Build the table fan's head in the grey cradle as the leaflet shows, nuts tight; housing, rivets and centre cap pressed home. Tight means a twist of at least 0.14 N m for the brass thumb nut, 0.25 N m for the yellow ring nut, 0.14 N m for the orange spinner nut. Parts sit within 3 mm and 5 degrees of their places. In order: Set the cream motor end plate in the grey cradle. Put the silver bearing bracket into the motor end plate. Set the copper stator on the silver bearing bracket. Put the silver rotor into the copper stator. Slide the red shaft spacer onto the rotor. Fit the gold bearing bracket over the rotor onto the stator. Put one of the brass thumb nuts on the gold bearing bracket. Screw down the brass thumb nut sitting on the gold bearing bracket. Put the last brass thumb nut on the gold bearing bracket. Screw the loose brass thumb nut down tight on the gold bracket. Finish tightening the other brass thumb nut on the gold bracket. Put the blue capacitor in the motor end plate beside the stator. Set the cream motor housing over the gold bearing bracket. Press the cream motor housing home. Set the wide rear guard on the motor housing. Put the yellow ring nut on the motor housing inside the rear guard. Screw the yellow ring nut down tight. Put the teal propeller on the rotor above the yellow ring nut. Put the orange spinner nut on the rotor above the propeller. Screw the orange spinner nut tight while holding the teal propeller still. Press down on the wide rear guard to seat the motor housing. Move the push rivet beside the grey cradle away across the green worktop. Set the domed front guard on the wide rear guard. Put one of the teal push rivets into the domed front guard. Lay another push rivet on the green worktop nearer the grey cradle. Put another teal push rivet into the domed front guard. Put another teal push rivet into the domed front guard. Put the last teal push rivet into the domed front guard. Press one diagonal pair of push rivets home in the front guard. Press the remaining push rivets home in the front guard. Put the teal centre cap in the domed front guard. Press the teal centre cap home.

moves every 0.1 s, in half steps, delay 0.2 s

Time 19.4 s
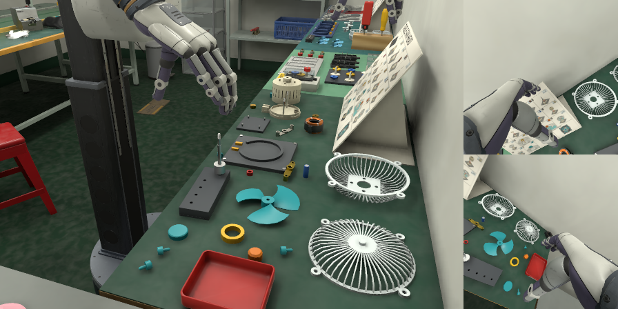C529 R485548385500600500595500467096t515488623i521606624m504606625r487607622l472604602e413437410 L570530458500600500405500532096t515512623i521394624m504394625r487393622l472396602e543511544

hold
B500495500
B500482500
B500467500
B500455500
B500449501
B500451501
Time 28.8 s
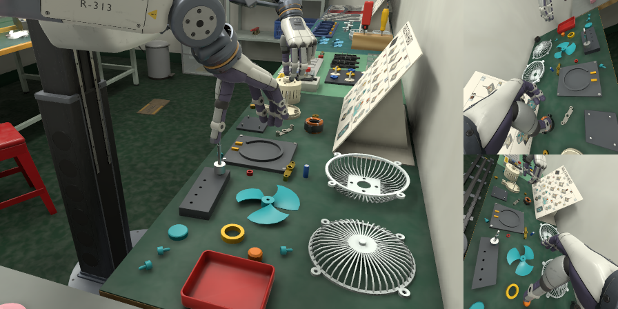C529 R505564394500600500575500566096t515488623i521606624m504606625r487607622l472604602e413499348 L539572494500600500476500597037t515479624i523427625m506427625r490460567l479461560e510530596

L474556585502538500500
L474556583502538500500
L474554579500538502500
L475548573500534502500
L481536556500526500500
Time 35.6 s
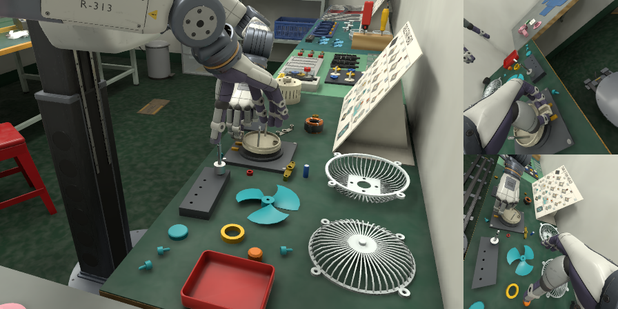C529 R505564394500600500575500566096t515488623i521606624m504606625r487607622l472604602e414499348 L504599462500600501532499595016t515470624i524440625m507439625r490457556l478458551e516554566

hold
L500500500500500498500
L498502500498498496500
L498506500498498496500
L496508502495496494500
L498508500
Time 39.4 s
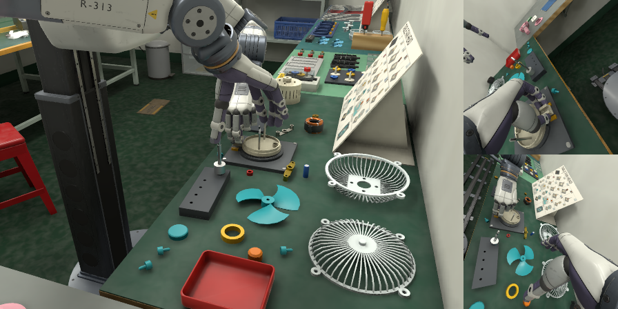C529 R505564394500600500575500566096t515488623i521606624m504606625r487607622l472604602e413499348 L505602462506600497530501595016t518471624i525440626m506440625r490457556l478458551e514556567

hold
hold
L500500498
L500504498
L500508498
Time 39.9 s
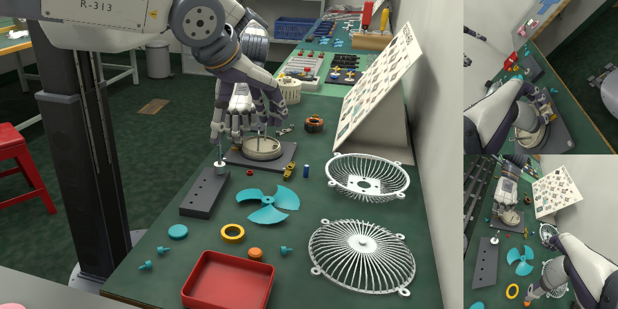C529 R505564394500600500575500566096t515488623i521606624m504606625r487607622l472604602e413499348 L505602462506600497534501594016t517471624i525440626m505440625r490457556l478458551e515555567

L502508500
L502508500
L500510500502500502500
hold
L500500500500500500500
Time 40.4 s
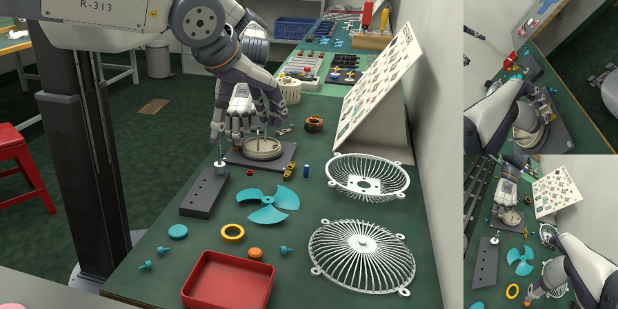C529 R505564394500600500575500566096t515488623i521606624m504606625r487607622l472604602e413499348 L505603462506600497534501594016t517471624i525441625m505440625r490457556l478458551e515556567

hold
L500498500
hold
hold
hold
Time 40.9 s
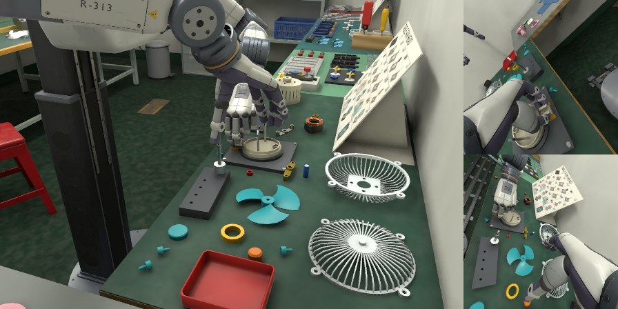C529 R505564394500600500575500566096t515488623i521606624m504606625r487607622l472604602e413499348 L505604462506600497534501594016t517471624i525441625m505440625r490457556l478458551e514556567

L500498500502500500500
L500496500502500502500t502466485i495521490m500512494
L498494498504498504500
L498496498507496505500
L498496498507496505500
L498496498506498503500
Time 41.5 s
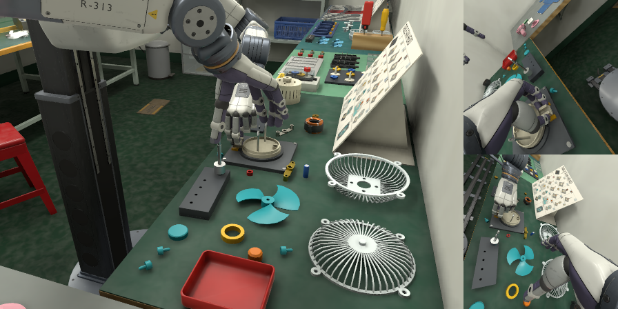C529 R505564394500600500575500566096t515488623i521606624m504606625r487607622l472604602e413499348 L504603462504600499533500594016t516472624i525441625m506440625r490457556l478458551e515555566

hold
hold
hold
L500502500500500502500
L500504500
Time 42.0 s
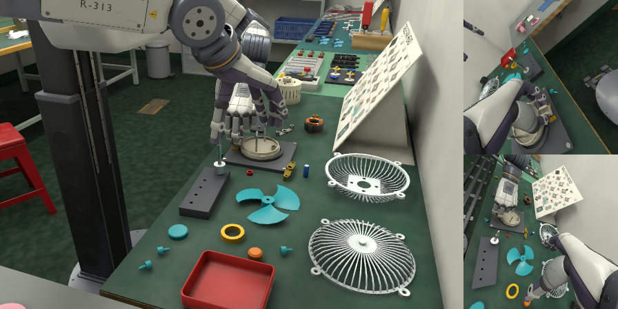C529 R505564394500600500575500566096t515488623i521606624m504606625r487607622l472604602e413499348 L504602461502600502532497595016t515472624i526442625m506440625r490457556l478458551e516555564

L500506500
L500508502t505465486i494521491m500512495
L500500500
hold
L500500500
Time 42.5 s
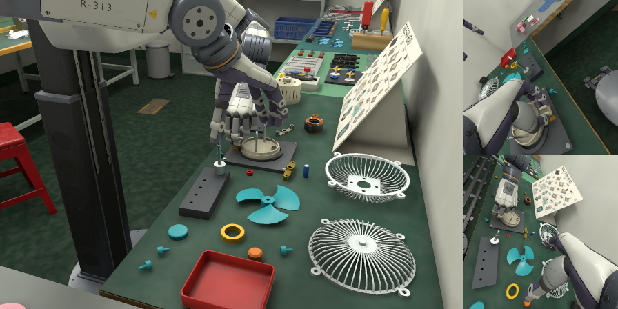C529 R504564394500600500575500566096t515488623i521606624m504606625r487607622l472604602e413499348 L504603461501600502532498595016t515472624i526442625m506440624r490457556l478458551e516555564

Lt506464485i494521490
hold
hold
L500498500498498500500t507465485i502519492m499510496
L500496500498496500500
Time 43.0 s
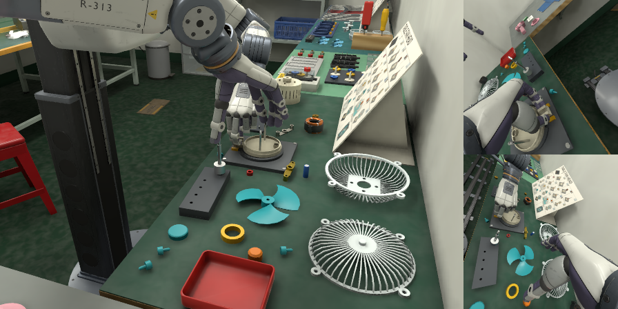C529 R504564394500600500575500566096t515488623i521606624m504606625r487607622l472604602e413499348 L504603462501600502532497595016t515472624i517441625m506441624r490457556l478458551e516555564

L500496500498494500500
L500498500500492500500t504465485i498522490
hold
hold
hold
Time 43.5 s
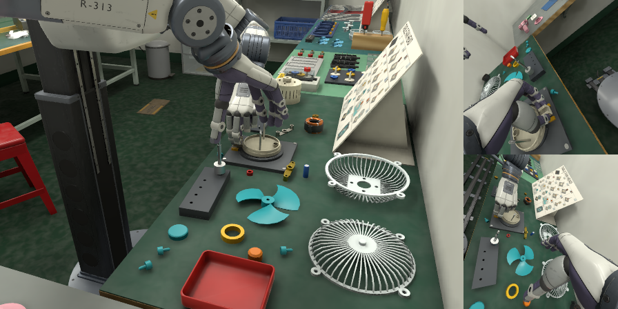C529 R505564394500600500575500566096t515488623i521606624m504606625r487607622l472604602e413499348 L504602462501600502527498596016t516471624i520440626m506441625r490457556l478458551e515556565

hold
L500502500t503465485i502521491
L500504500
L498506500
L498508500
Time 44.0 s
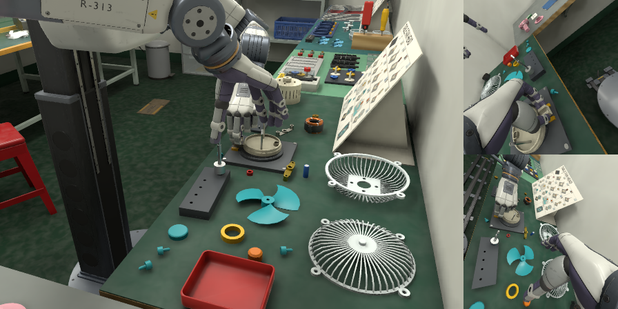C529 R505564394500600500575500566096t515488623i521606624m504606625r487607622l472604602e413499348 L504602462501600502527498596016t516471624i522440626m506441625r490457556l478458551e515556565

L498508500i494521490m499512494
L498506500
hold
L500502500
hold
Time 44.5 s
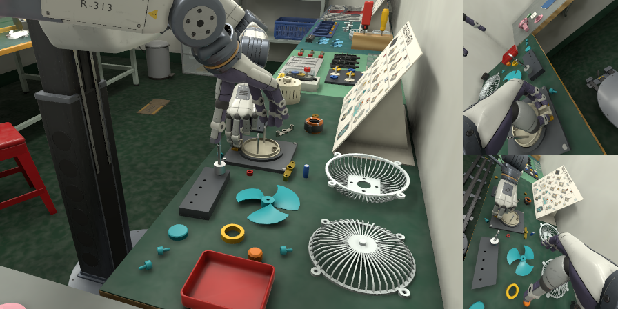C529 R505564394500600500575500566096t515488623i521606624m504606625r487607622l472604602e413499348 L504604462501600502527498596016t514471624i525441625m507440625r490457556l478458551e514556565

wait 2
Lt503482495i497511496m499506498
Lt500501500i500501500m500501500
Lt500502500i500498500m500498500
Lt500503500i501496500m500496500
Lt500507500i501488500m500490500r500501502l500501501
Lt501506500i500489500m500491500r500504504l501503503
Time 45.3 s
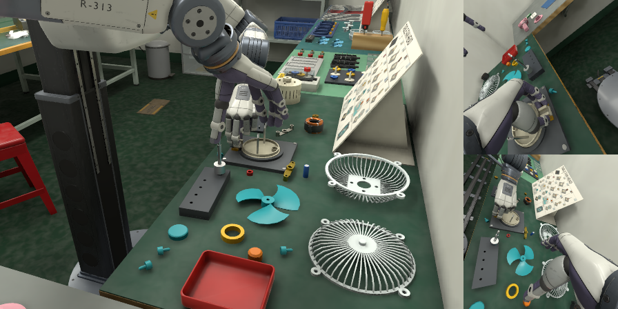C529 R505564394500600500575500566096t515488623i521606624m504606625r487607622l472604602e413499348 L504604462501600502527498596019t514474625i525441626m507439625r490457556l478458551e514557565

Lt501502500i499493500m500494500r500501505l501502505
Lt501498500r500501503
L500498500r500499505l500500502
L500494500l500499503
L500482500m499500500l500500503
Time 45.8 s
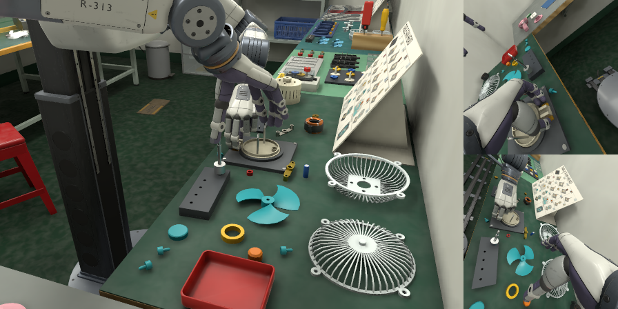C529 R505564394500600500575500566096t515488623i521606624m504606625r487607622l472604602e413499348 L504604462501600502527498596034t515479625i524429626m507429625r490459560l479461555e514557565

L500466500r500500502
L500448500l500500502
L500438500r500501501
L500440500r500501501
L500454500
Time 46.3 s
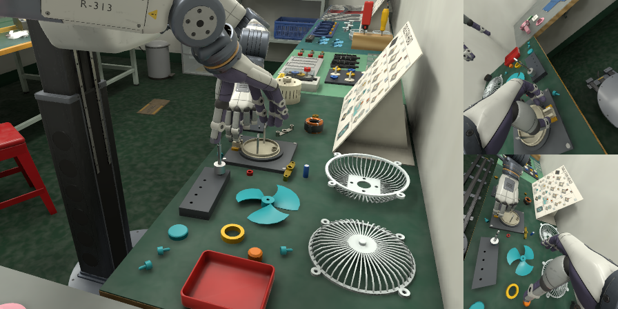C529 R505564394500600500575500566096t515488623i521606624m504606625r487607622l472604602e413499348 L504598462501600502527498596033t515477625i524429626m506429625r490459565l478461559e516554565

L500474500l501501500
L500488500
hold
hold
hold
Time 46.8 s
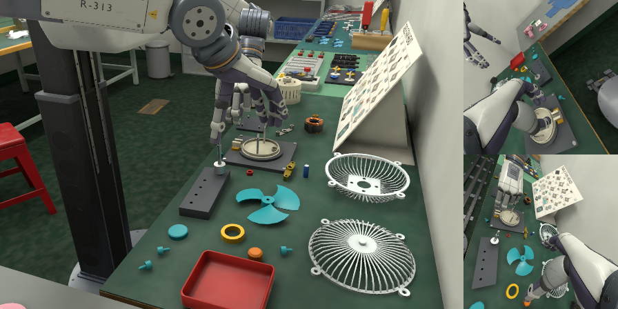C529 R505564394500600500575500566096t515488623i521606624m504606625r487607622l472604602e413499348 L504588462501600502527498596033t515477625i524429626m506429625r490460566l479461559e519551564

Lt500501500i500498500m500501500
Lt499508501i498490502m500508496
Lt499521501i496477501m499524477
Lt500530499i493471499m500524461
Lt501528497i493475496m500516460
Lt501517497m501505475
Lm501502490
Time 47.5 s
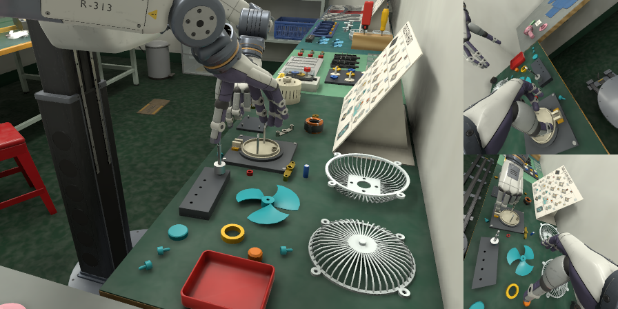C529 R505564394500600500575500566096t515488623i521606624m504606625r487607622l472604602e413499348 L504588462501600502527498596050t514495626i520408627m505452603r490460566l479461559e519551564

Lm500501494
Lm500500495
Lt500496501i500502501
L509500505500498500500t500485501i500512501
L519500514500494500500t500483499
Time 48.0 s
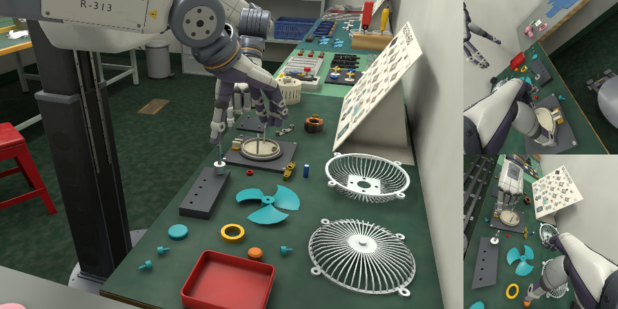C529 R505564394500600500575500566096t515488623i521606624m504606625r487607622l472604602e413499348 L504588462501600502527498596070t515512623i516397625m506457576r490460566l479461559e519551564

L539502532500484500500t500486496i500512497
L557504549500478500500t500489490i500510489
L572506559500472502500t500489484i500512482
L581506564498470502500t501490486i501510485
L581516564498468500500t501489491i501509492
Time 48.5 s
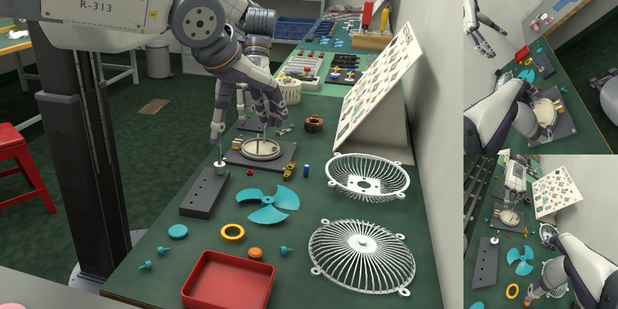C529 R505564394500600500575500566096t515488623i521606624m504606625r487607622l472604602e413499348 L511588467501600502518498598042t516492620i516414622m506456574r490460566l479461559e517549571

L577528563500470498500t501490497i501510498
L572542557500472500500t500497499i500503499
L563552552498476500500t499502500i500501500
L550548539498482500500t500501500i500502500
L533536527500488498500t500499500
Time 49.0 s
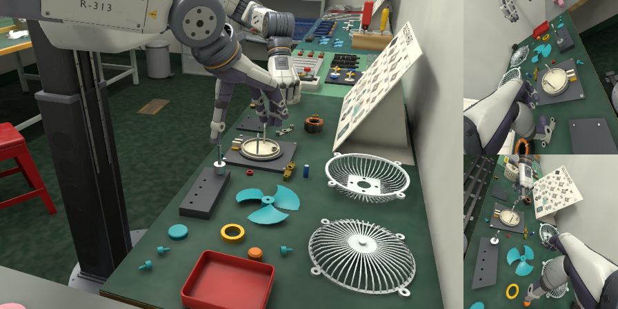C529 R504564394500600500575500566096t515488623i521606624m504606625r487607622l472604602e413499348 L531594484500600501491499600019t517477606i517430607m506456574r490460566l479461559e511544587

L517520514502492498500t501497500
Lt500497499i500503499
L500502500500500500500t501490497i502509496m500500498r500500498l500499498
L498500500t500498500i500501500m500500501r500500501l500499500
Lt501495499i501505499m500500499r500500499l500500499
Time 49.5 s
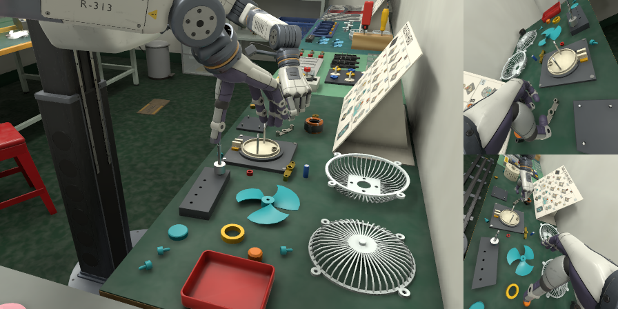C529 R505564394500600500575500566096t515488623i521606624m504606625r487607622l472604602e413499348 L538601490500600501481499598018t517477606i517432607m506456574r490460566l479461559e508545590

L500502500t500503502i499495503m500500501r500500501l500500501
L500508500i499497501
L500518500l500500501
L500532500
L500540500
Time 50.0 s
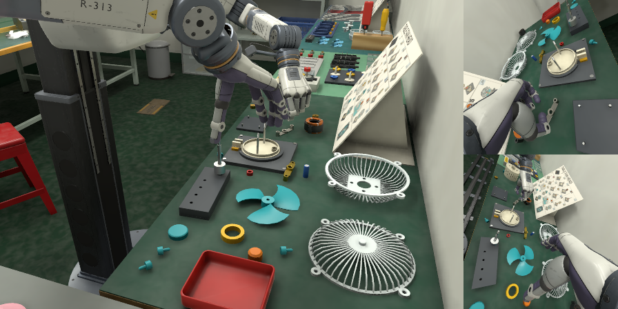C529 R505564394500600500575500566096t515488623i521606624m504606625r487607622l472604602e413499348 L538602490500600500481500598013t517473606i518433607m506457574r490460566l479461559e507545590

L500540500
L500534500
L500524500
L500514500
hold
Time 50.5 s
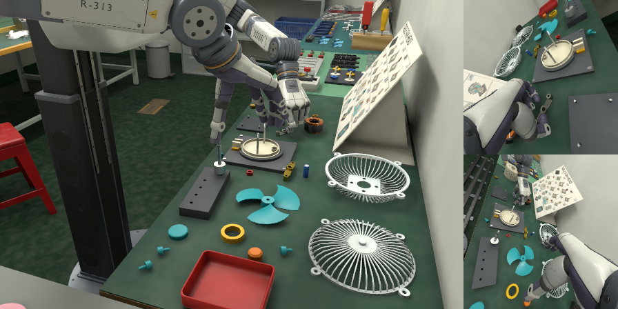C529 R505564394500600500575500566096t515488623i521606624m504606625r487607622l472604602e413499348 L538611490500600500481500598015t517474606i517432607m506457574r490460566l479461559e506548589

hold
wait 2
L500502500
Lt500495500i500505500
hold
hold
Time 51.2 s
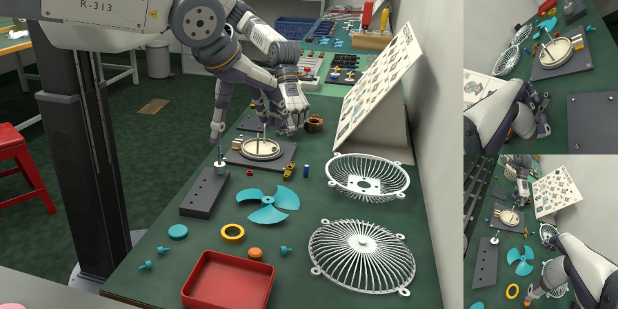C529 R505564394500600500575500566096t515488623i521606624m504606625r487607622l472604602e413499348 L538613490500600500481500598015t517474606i517432607m506457574r490460566l479461559e506549588

Li500505500
Lt500499500i500505500
Lt500499500
Lt500497500i500505500
Lt500500499i500501499
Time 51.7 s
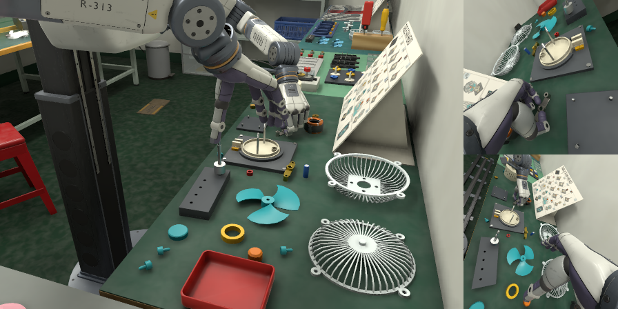C529 R505564394500600500575500566096t515488623i521606624m504606625r487607622l472604602e413499348 L538613490500600500481500598006t517469607i518439608m506457574r490460566l479461559e506549588

L500502500t501498499i501503498m500500498r500500498l500500499
Lt501497498i501504497m500500497r500500497l501500497
Lt501496498i501505498m500500497
Lm500500497r500500497
L500502500t500497499m500500497r500500497l500500498
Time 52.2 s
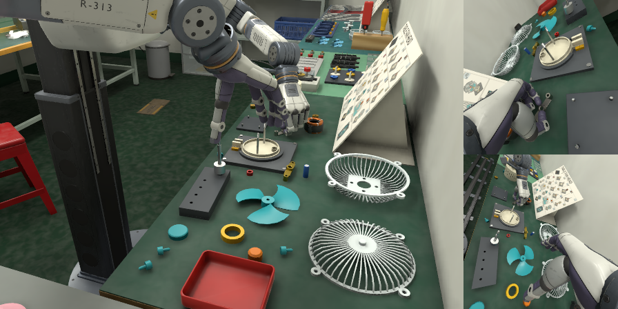C529 R505564394500600500575500566096t515488623i521606624m504606625r487607622l472604602e413499348 L538613490500600500481500598004t518468606i518441608m506457572r490460564l479461558e506549588

Lm500500497l500500498
Lm500500497r500500497l500500498
Lm500500497r500500497l501499498
Lm500500497l501499498
Lm500500497r500499498l500499498
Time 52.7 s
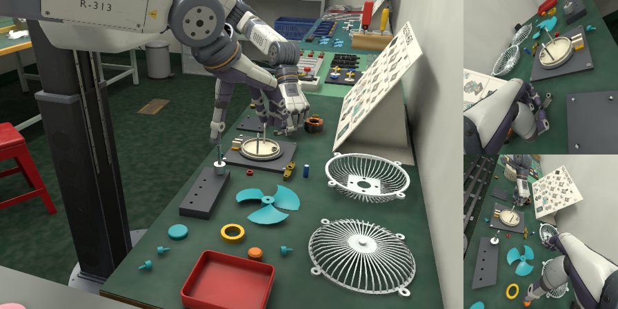C529 R504564394500600500575500566096t515488623i521606624m504606625r487607622l472604602e413499348 L538613490500600500481500598003t518467606i518441608m506457568r490460560l479461555e506549588

hold
hold
L500502500m500499499r499499499l500499499
L500498500
L498490498
L497476494498498500500t500498499i501504498r500498499
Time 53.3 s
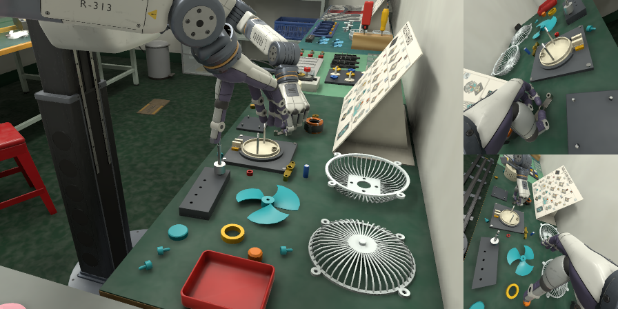C529 R504564394500600500575500566096t515488623i521606624m504606625r487607622l472604602e413499348 L538613490500600500481500598004t518467606i518441608m506456563r490459557l478459552e506549588

L493458487498494500500t499500499i500502499m500500501r500499500l500500501
L486442475500488500500m500500503r500500502l500501502
L478430462500484500500t500499499r500501503
L471424453500482500500i500503499m500500503l501501502
L466430443500478500500t501498499
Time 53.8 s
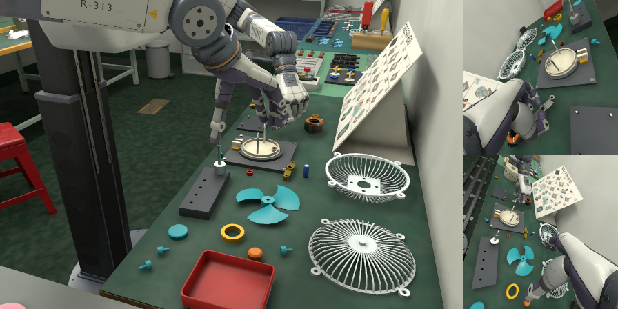C529 R505564394500600500575500566096t515488623i521606624m504606625r487607622l472604602e413499348 L536603486500600500476500597004t517468606i518441608m506456565r490458558l478459553e507548588

L461440435500474500500t500497499i501504498
L457462428500470500500l500500499
L454480422500468500500i501505498m500500499r500499499
L454498424500468500500t500496498m500500498r500499498l500499498
L457512434500472500500t501496499i501504499m500500497r500499498
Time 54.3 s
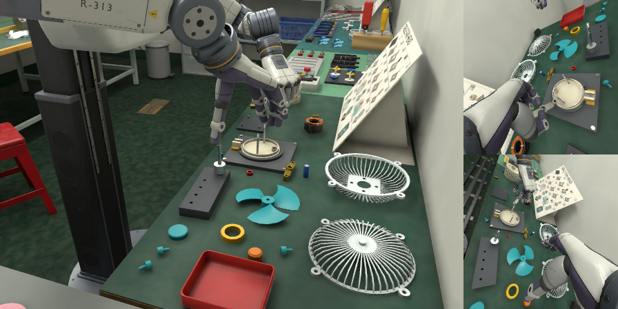C529 R505564394500600500575500566096t515488623i521606624m504606625r487607622l472604602e414499348 L527589471500600499455500589003t517467606i519442608m506456567r490459559l479460554e511554577

L469516453500480500500t500497499i500503499r500499498l500499498
L483514474502490500500t500498502i500503502m500501509r500502508l501502507
L495508490502496500500t500498502
Lt500497501
Lt500496500i500501500
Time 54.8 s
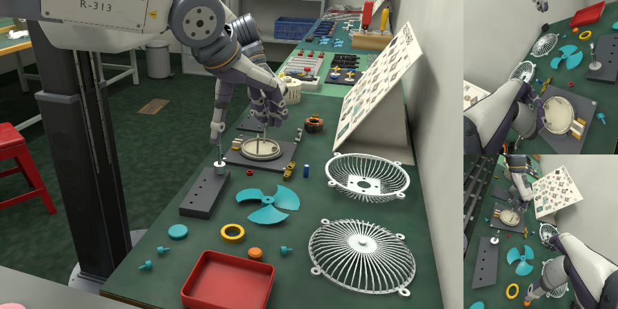C529 R505564394500600500575500566096t515488623i521606624m504606625r487607622l472604602e414499348 L519591458500600500440500580000t518462606i519448607m506457569r490459561l479460555e510564559

L500500500t500499499i500502499
Lt500498498i500503498m500500499r500500499l500500499
Lm500500497r500500497l500500498
Ll500500497
Lm500500497r500500497
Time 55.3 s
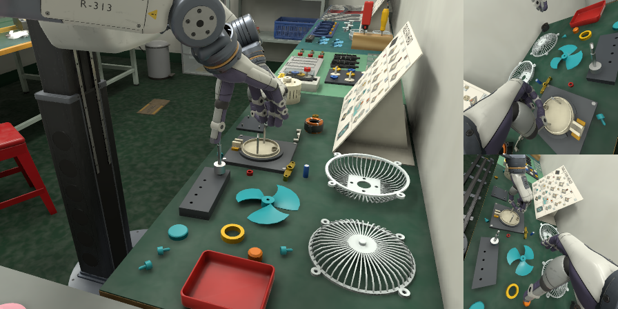C529 R505564394500600500575500566096t515488623i521606624m504606625r487607622l472604602e413499348 L519591458500600500439500580000t518461606i519449608m506457573r490460565l479461559e510564558

Lm500500497r500499498l500499498
L500498500r500499498
L500488502l500499499
L502476504
L510460521500504500500t500501500i500499500m500500501
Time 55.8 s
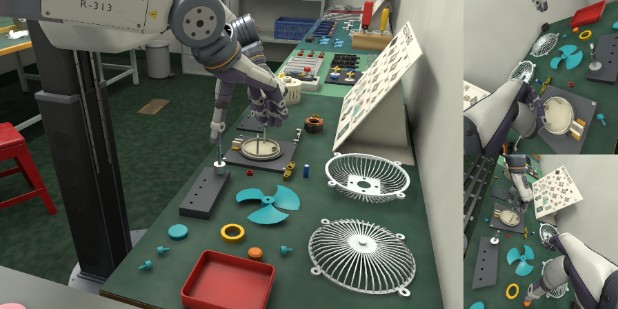C529 R505564394500600500575500566096t515488623i521606624m504606625r487607622l472604602e413499348 L519591458500600500439500580000t517461606i519449608m507457569r490459561l478460556e510564558

L520450540500510500500t500508501i499490500m500500502r500500502l500500502
L533452567500516500500t500511499i498483500m500500505r500499503
L541460586500520500500t500513502i498484500m500500505
L546464596500522500500t500510502m500500502r500500502l500500502
L546466598500522500500t499505501m500500501
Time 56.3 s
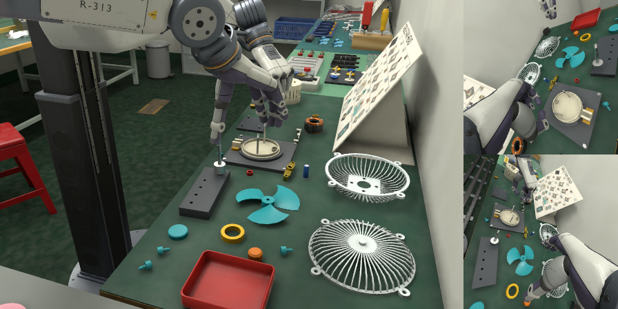C529 R505564394500600500575500566096t515488623i521606624m504606625r487607622l472604602e413499348 L524581468500600500446500584006t517469606i518437608m507457572r490458563l478460557e513558565

L546468596500522500500
L548468598500522502500r500501501l501501501
L548468598500522502500t500500499
L548468598500520500500r500501501
L545470594500520500500
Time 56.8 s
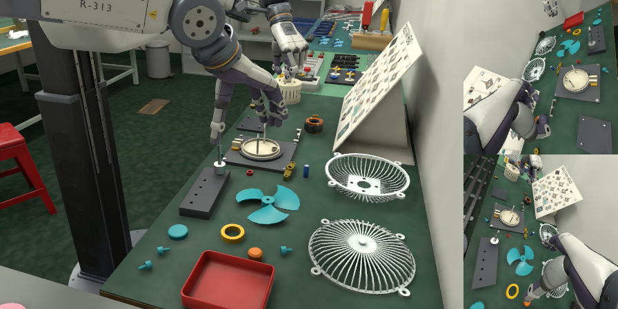C529 R505564394500600500575500566096t515488623i521606624m504606625r487607622l472604602e413499348 L536572493500600500463500593016t517475607i517431608m507457574r490459565l479460559e508541592

L543470588500520500500
L533476571500516502500
L523484548500512502500
L513494525
hold
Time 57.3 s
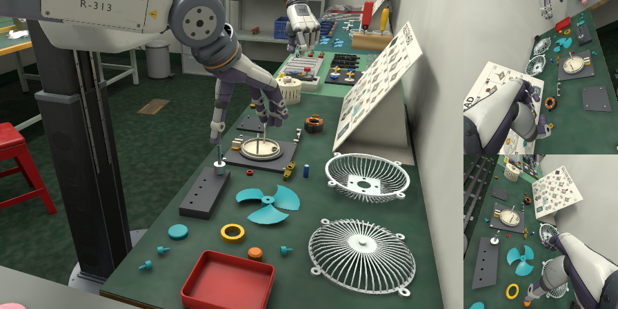C529 R504564394500600500575500566096t515488623i521606624m504606625r487607622l472604602e413499348 L546565515500600500479500598016t517475606i517431608m507457574r490460566l479461559e500527606

hold
hold
Lt500501501i499499501
Lt501504507i499493509
Lt502516516i498481516
Lt500527517i498470515
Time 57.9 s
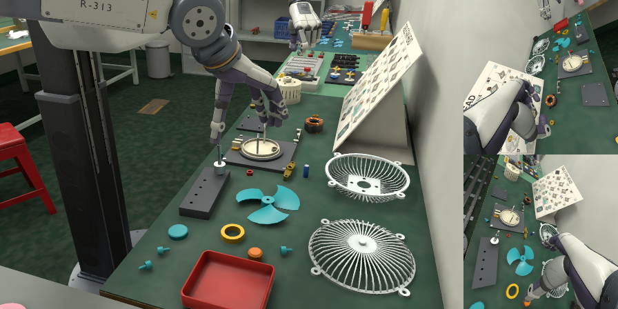C529 R505564394500600500575500566096t515488623i521606624m504606625r487607622l472604602e413499348 L547564516500600500480500598017t517476607i517430608m507457574r490460566l479461559e499525607

Lt500531510i500475508
Lt498521502
Lt498510498i501494498
Lt498504499
hold
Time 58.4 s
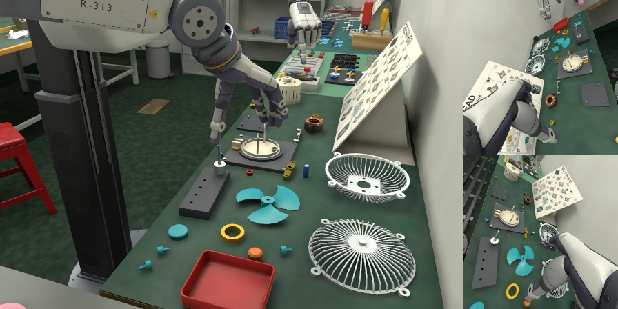C529 R505564394500600500575500566096t515488623i521606624m504606625r487607622l472604602e413499348 L547564516500600500480500598066t517509624i515399625m507457574r490460566l479461559e499525607

hold
L500506496501502494500t500484501i500511500
L497514488501506488500t500489501
L494528478502510480500t500486501
L491538473503514474500t500489500i500510500
L489544467505516467500t500488500i500512500
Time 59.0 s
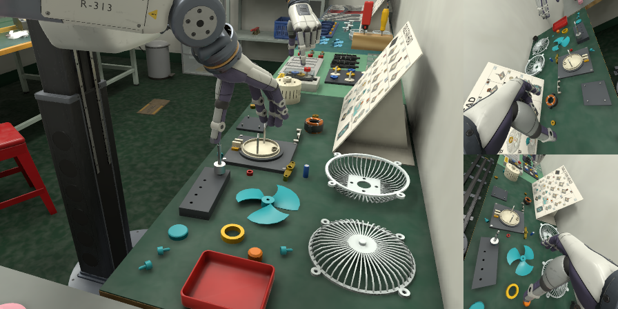C529 R505564394500600500575500566096t515488623i521606624m504606625r487607622l472604602e413499348 L547566515504600500482500598053t515501625i515408626m507457574r490460566l479461559e499526607

L489546465505518465500t500489500i500512500
L490548465502518464500t500490500i500511500
L490550465500518464500t500490500i500512500
L489550465498518464500t500491500i500512500
L489550467499518466500t500491500i500511500
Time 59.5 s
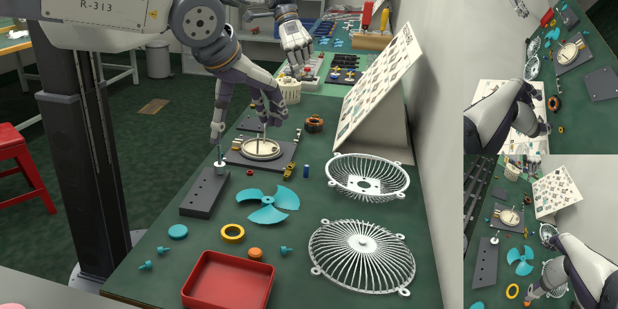C529 R505564394500600500575500566096t515488623i521606624m504606625r487607622l472604602e413499348 L546576507531595502496500600031t515486625i515423625m507457574r490460566l479461559e499532605

L489550467497518466500t500490500i500506500
L491550467496518464500t500498499i500503499
L491550467494516464500t500493498i501508498m500500498r500500498l500500499
L491550467494516464500t500499500i500502500m500500501r500500501l500500501
L491548469493516467500t500494499i500505499m500500499r500500499l500500499
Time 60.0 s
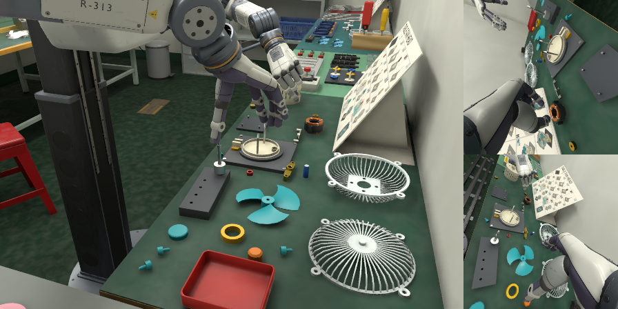C529 R505564394500600500575500566096t515488623i521606624m504606625r487607622l472604602e413499348 L544589498558581493512500599011t515473625i516437625m507457574r490460566l479461559e496542603

L493546471493516469500t500493499i500505499m500500497r500500497l500500497
L494534478493514475500t499500500i500499500m500499501r500500501l500500501
L497524486496508482500t499501501i499495501l500500501
L497512494t500503501m499500502r500500502
L500504498500502498500m499500501r500500501
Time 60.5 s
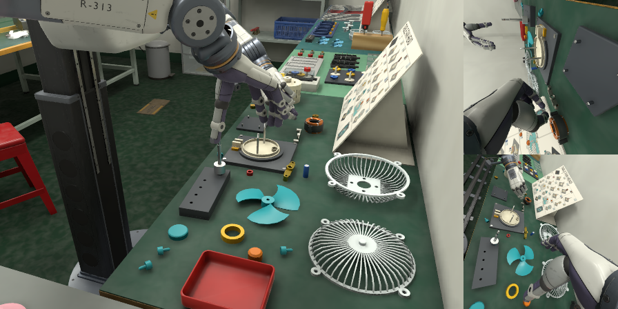C529 R505564394500600500575500566096t515488623i521606624m504606625r487607622l472604602e413499348 L543600490576562480526500597001t515466623i516444624m507457571r490460563l479461557e488554599

hold
hold
L500500500
L500504500
L502510500
L504518500
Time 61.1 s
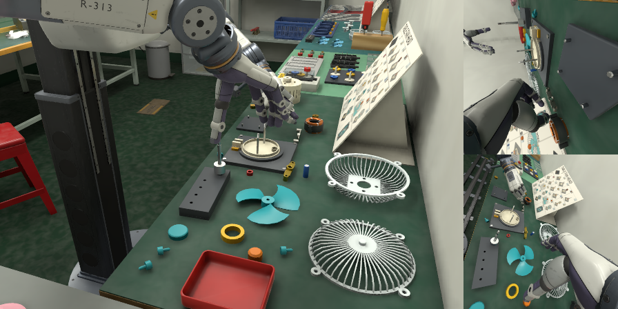C529 R505564394500600500575500566096t515488623i521606624m504606625r487607622l472604602e413499348 L543601489578559478527499596007t515469624i515438625m506456574r490460566l479461559e487555599

L506526497498498502500
L506528497
L506524497
L506518497
L506514497
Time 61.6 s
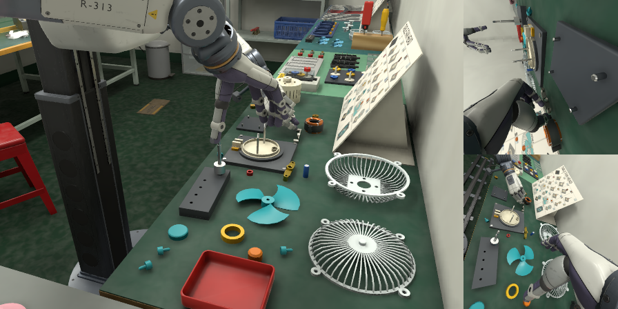C529 R505564394500600500575500566096t515488623i521606624m504606625r487607622l472604602e413499348 L544606489578559478527500596007t515469624i515438625m506456574r490460566l479461559e486557597

L504508500
L502504500
hold
Lt500496500i501504500
hold
